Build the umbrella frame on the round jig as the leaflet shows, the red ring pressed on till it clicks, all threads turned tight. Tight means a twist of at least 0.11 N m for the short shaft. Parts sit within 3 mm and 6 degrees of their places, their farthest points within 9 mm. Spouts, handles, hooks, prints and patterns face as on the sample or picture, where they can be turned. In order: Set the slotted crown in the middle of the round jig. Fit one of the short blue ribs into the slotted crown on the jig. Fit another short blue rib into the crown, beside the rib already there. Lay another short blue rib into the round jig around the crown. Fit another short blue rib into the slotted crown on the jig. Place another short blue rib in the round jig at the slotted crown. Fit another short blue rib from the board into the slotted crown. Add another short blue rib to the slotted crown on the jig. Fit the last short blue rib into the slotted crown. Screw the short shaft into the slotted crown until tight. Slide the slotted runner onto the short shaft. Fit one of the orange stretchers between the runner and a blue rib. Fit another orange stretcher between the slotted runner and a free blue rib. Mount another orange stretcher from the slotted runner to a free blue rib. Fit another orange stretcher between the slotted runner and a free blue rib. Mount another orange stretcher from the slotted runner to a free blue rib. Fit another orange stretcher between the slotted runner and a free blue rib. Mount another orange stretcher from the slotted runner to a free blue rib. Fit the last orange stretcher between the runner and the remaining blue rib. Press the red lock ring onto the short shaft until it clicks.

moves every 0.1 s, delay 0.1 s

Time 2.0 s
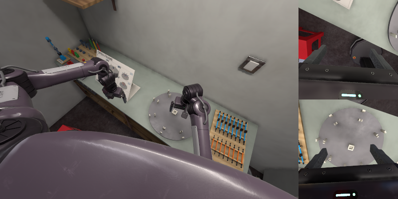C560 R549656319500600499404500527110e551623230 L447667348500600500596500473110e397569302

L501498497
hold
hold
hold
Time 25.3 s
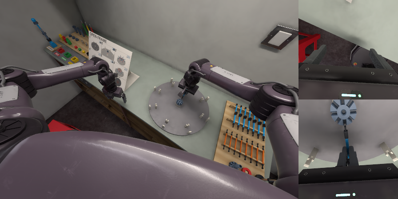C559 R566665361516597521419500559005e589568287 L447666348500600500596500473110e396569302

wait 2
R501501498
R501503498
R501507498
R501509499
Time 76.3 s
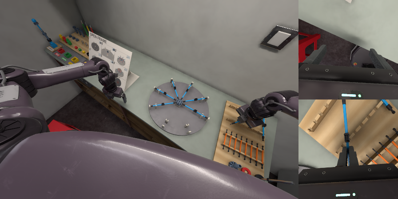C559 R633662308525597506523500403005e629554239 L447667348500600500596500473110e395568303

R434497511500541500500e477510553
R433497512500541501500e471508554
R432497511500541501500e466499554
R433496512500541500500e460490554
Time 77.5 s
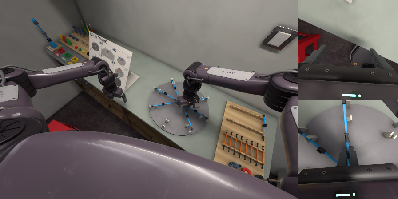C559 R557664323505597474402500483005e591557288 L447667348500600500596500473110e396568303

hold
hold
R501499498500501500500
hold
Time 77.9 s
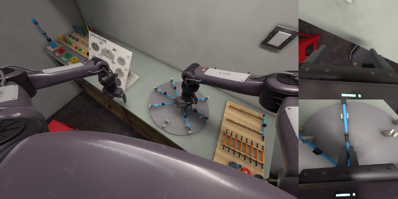C559 R556665323505597475401501484005e589559289 L447667348500600500596500473110e396568303

hold
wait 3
R502500498
hold
hold
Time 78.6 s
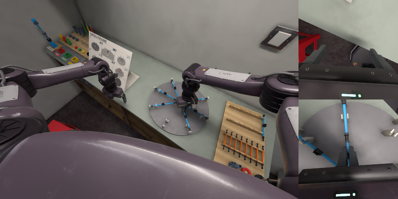C559 R556665323505597474401501485005e589559289 L447667348500600500596500473110e396568303

hold
R501501498
R501503498501499501500
R501507499
R501510499
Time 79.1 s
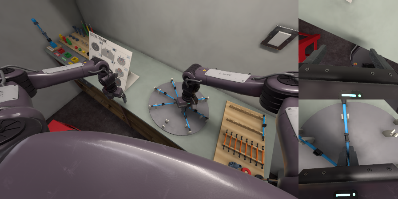C559 R557666323504597475401500484005e590559289 L447667348500600500596500473110e396568303

R500509499
R501505499500500500515
R501502498
R501501498
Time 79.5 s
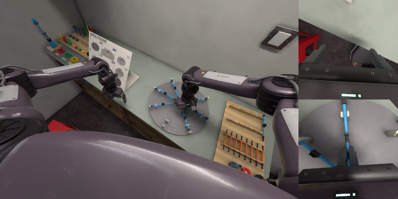C559 R557670323504597475401500484005e588562289 L447667348500600500596500473110e396568303

hold
hold
hold
R500498498
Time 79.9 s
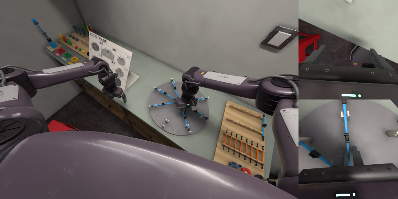C559 R557670323504597475401500484020e588562289 L447667348500600500596500473110e396568303

R501492499
R503486499
R509478497502502500500e514484495
R519473495503504501500e522473492
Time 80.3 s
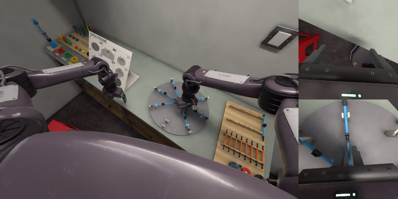C559 R557667323504597475401500484020e590560288 L447667348500600500596500473110e396568303

R535481491504506501500e532478482
R549493487506508501500e541489472
R559500485507509501500e545498462
R564500485508510500500
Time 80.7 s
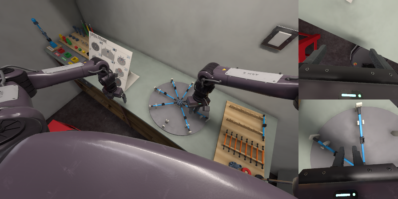C559 R571659319501598481400500493020e605551280 L447667348500600500596500473110e396568303

R565500485508510500500
R565500485508510499500
R566500485508510499500e525497457
R566499485508510499500e520496459
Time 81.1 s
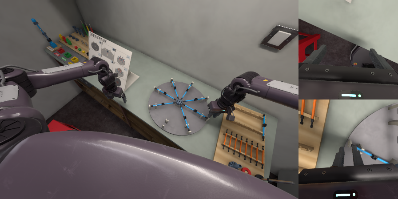C559 R599660313499600493400500508020e621550259 L447666348500600500596500473110e395568303

R565499485508510499500e515497461
R565500485508510498500
R566500485508511497500
R565499485508510497500
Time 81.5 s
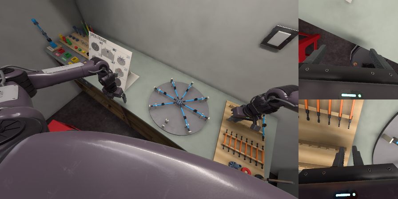C559 R628660307501600505403500524020e629549241 L447667348500600500596500473110e395568303

R565499485507510497500
R565499485507510497500e502500488
R561501486508510497500
R554503488507509497500
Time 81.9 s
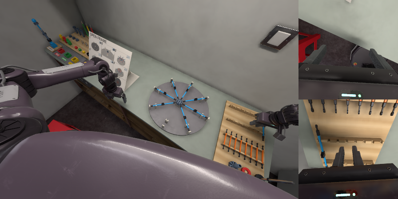C559 R657660301506599516408500539020e630550230 L447667348500600500596500473110e395568303

R539511490505507497500
R524517495503504497500
R510513497501502498500
R502504499
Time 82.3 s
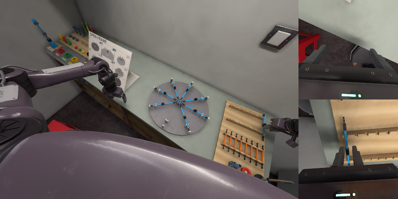C559 R675665297512597522412500548020e630554231 L446666348500600500596500473110e395568303

hold
hold
hold
hold
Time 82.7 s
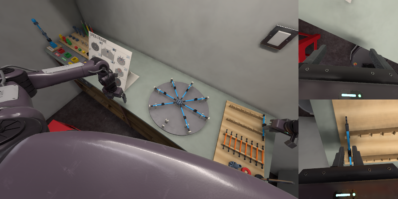C559 R676666296513597523413501548020e630554231 L447666348500600500596500473110e395568303

hold
hold
R498499500
R497498500
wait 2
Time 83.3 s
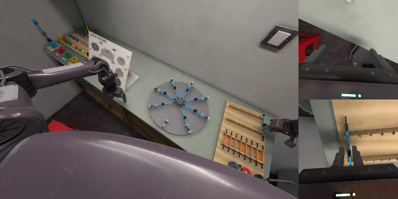C559 R676666296513597522412501548020e630554231 L447666348500600500596500473110e395568303

R499499499
hold
R499500499
R499503499501500501500
R499508499
R499515499
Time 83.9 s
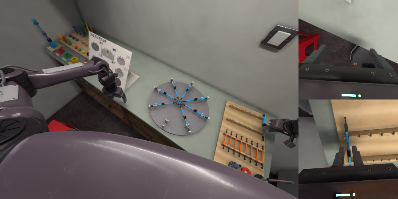C559 R676667296512597523413500548020e630554231 L447666348500600500596500473110e395568303

R499516500
R499512500
R499506499500500500480
hold
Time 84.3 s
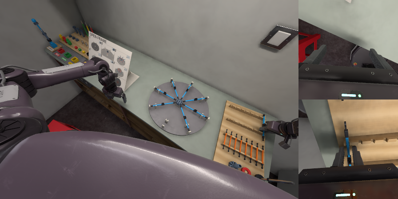C559 R676673297512597523412499548020e629558234 L446666348500600500596500473110e395568303

hold
hold
hold
hold
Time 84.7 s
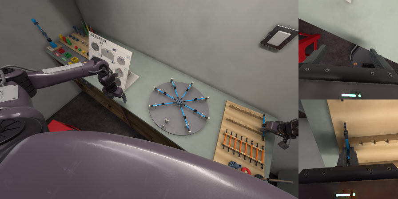C559 R676674296512597523413499548005e629558235 L447666348500600500596500473110e395568303

R499496500
R498489500
R495481500500498500500
R488473502500492500500
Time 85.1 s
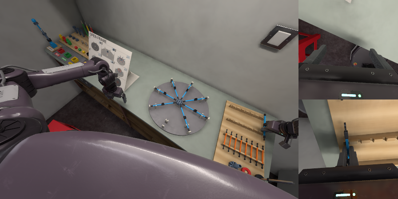C559 R675671296512597523412499548005e629557234 L446666348500600500596500473110e395568303

R475473505500483500500
R458483509500473500500
R444493513500465500500
R436496515500461500500
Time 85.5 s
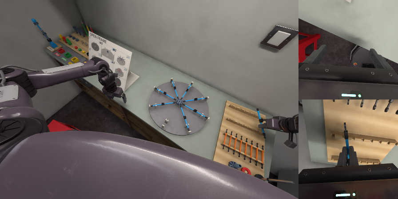C559 R662663300504597526402500519005e631552227 L447666348500600500596500473110e395568303

R432496515500459500500
R431497514500458500500
R431497514500459500500
R432497514500459501500
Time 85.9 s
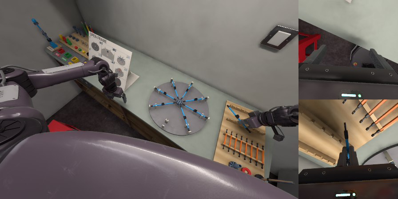C559 R633662307489597523410500457005e631551228 L447667348500600500596500473110e395568303

R432497514500459501500e494497534
R432497514500459500500e491496541
R433497512500459500500e487495545
R434497512500459500500e483501546
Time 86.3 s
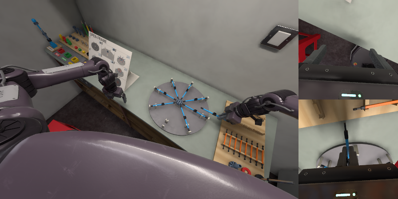C559 R603661314477597512452500412005e629550241 L447667348500600500596500473110e395568303

R434497512500459500500
R434497512500459500500
R435497513500459501500
R436497512500459501500
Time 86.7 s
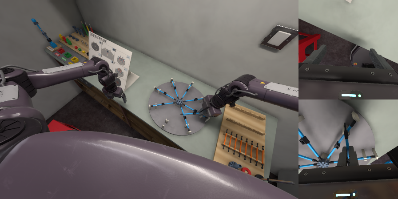C559 R574660319474597496513499401005e620550262 L447666348500600500596500473110e395568303

R438498512500460500500
R441499511501461500500e444495548
R451504509501466500500
R466513506501475500500
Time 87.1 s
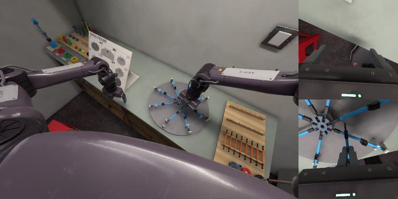C559 R548660325481596482568500426005e599549284 L447667348500600500596500473110e396568303

R480516502500485501500
R493510500500494501500
R500503500
R501500499501500500500
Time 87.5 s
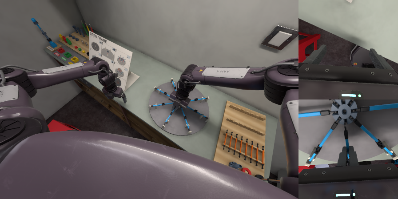C559 R541665326484596478580500441005e586551291 L447667348500600500596500473110e396568303

hold
hold
hold
hold
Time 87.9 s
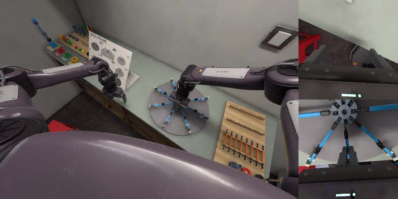C559 R541665327485597479580500441005e586551291 L447667348500600500596500473110e396568303

hold
R502500498
R502500498
hold
hold
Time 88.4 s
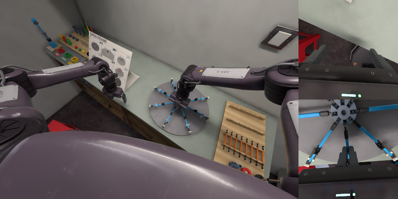C559 R541665326485597479580500441005e586552291 L447667348500600500596500473110e396568303

R501501499
R501503499500499500500
R501507499
R501509499
R501508499
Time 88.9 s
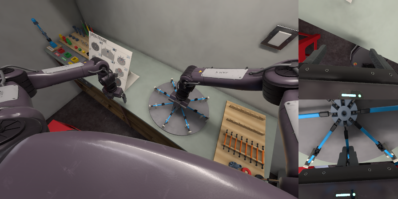C559 R541667327485597479581500441005e585553291 L447667348500600500596500473110e396568303

R501505499500500500515
hold
hold
hold
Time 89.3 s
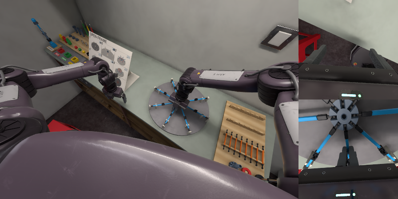C559 R541669327485596478581500441005e584555292 L447667348500600500596500473110e396568303

hold
hold
hold
R501493498
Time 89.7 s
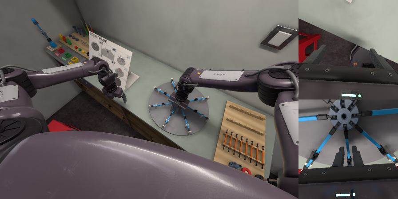C559 R541669327485596479581500441020e584554292 L447667348500600500596500473110e396568303

R502485497
R508477492501496499500
R515473485501491499520
R527479474502485499500e527483487
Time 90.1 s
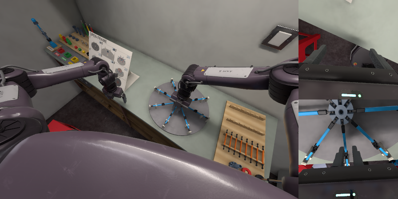C559 R543662324487597479584500445020e588550290 L447667348500600500596500473110e396568303

R539490463503480499500e536491479
R545495456503476499500e540496473
R549495454503475499500e542494467
R550496453503475499500e543498460
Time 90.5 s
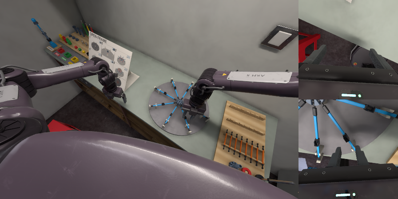C559 R560657308495598480597500474040e603544281 L447666348500600500596500473110e396568303

R549496453504474500500e542507451
R549496452504474500500e542512440
R550496453504475500500e537511433
R550496453503475500500e529507427
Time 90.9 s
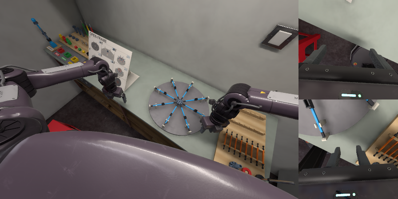C559 R581655288502599486599500512040e622545258 L447666348500600500596500473110e395568303

R549496453503474501500e520502423
R547496454503475501500
R545495456503475502500
R544496454503475502500
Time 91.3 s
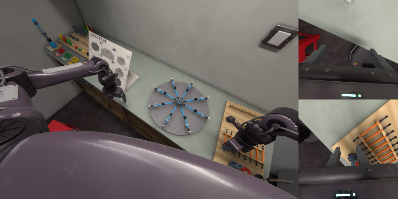C559 R602654269504600492587500549040e631548223 L447666348500600500596500473110e395568303

R546496453503475502500e477508417
R546496454502475502500e472502433
R543496457502475502500e472498450
R532497469502480502500e481494470
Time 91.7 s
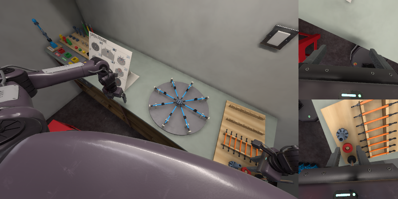C559 R622652249502600498564500577040e621552187 L447666349500600500596500473110e395568304

R521498479501486501500e491489486
R510498489500492500500
R504499496
hold
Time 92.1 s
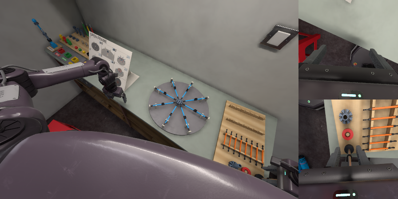C559 R630651241501600500548500587040e615549177 L447666349500600500596500473110e396568304

R499499499
hold
hold
hold
hold
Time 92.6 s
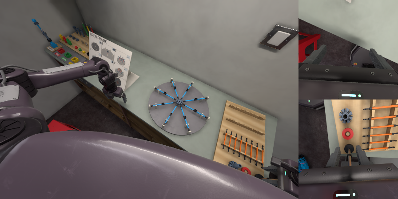C559 R630651241501600500549500587040e615549177 L447666349500600500596500473110e396568304

R498500500
hold
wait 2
R501499498
R505499496
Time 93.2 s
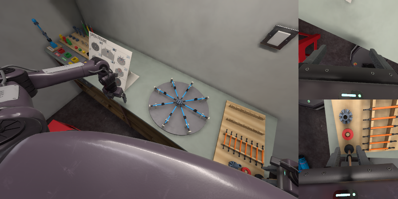C559 R630652241501600500549500587040e615549177 L447667349500600500596500473110e396568304

R512499492500500501500
R518500489
R519500489e501492502
R515500490e504482507
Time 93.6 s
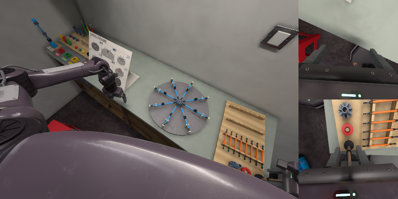C559 R635651238500600500549500587040e615548176 L447667349500600500596500473110e396568304

R509500494e505483508
R502499498500500500460e503493505
R500498500
hold
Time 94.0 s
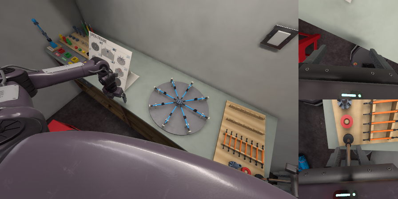C559 R640652236500600500549501587040e616543178 L447666349500600500596500473110e395568304

hold
hold
hold
hold
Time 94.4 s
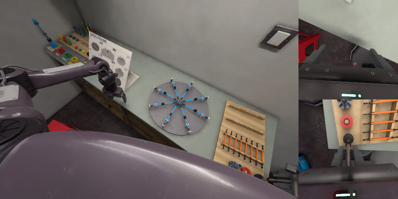C559 R640652236500600500549500587017e616542178 L447667349500600500596500473110e396568304

hold
R499498500
R499493500
R498486500
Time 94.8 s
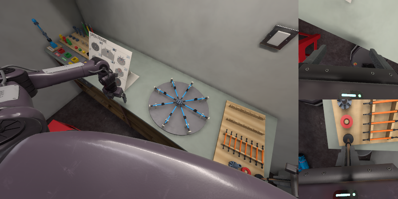C559 R640651236500600500549500587009e616542178 L447667349500600500596500473110e395568304

R494481504500497500500
R489479512500495500500
R478485525500491500500
R468492538500487500500e516508521
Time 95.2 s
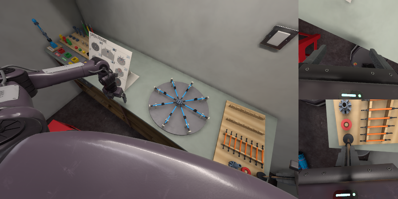C559 R637643240500600500544500590009e615542177 L447666349500600500596500473110e396569304

R462495546500484500500e521512531
R459494550500483500500e524513541
R457494551500483500500
R457494551500483500500
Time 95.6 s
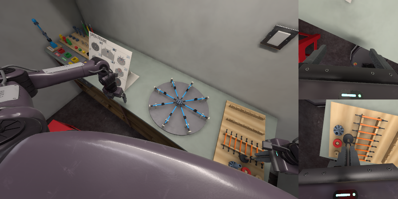C559 R620641261500600499521500598009e623546189 L447667349500600500596500473110e396569304

R457494550500483500500
R457494551501483501500
R457494551501483501500
R456494551501483500500e497502574
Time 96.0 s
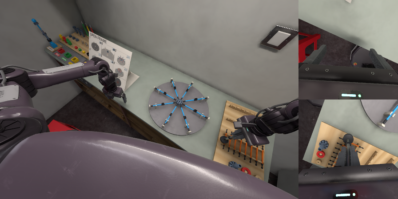C559 R601639284500600500495500600009e631551216 L447667348500600500596500473110e396568303

R456494551500483500500e490490576
R457493552501483500500e481479575 Le501501501
R457494551501483500500e473472570
R457494550501483500500e463466567
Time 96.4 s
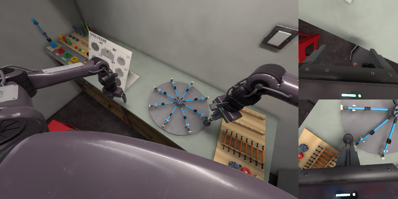C559 R583637306500600500469500595009e627548247 L447666348500600500596500473110e395568303

R458493550500483500500e455468562
R459493550500483500500e454482553
R459495549501483500500e453495546
R462498545501484500500
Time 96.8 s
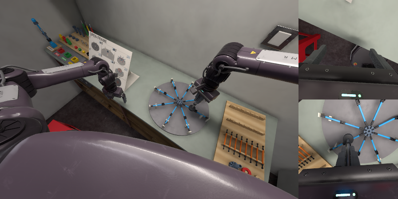C559 R565634329501600499446501584009e610535274 L447667348500600500596500473110e396568303

R471507534501488501500
R480515522501491501500e467504521
R491513510501495500500e478499512
R498505502
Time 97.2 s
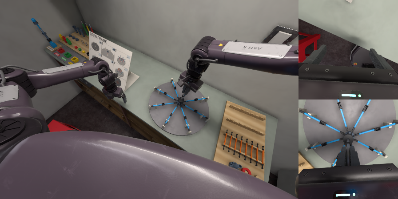C559 R553638343500600500432500573009e593536287 L447667348500600500596500473110e396568302

R501501498
hold
hold
hold
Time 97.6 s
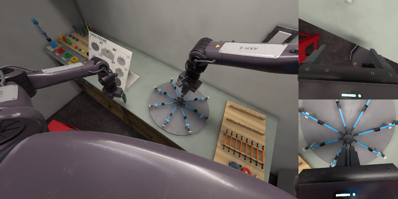C559 R553639343500600501432500573009e591536288 L447666348500600500596500473110e396568303

hold
hold
hold
R502499498
hold
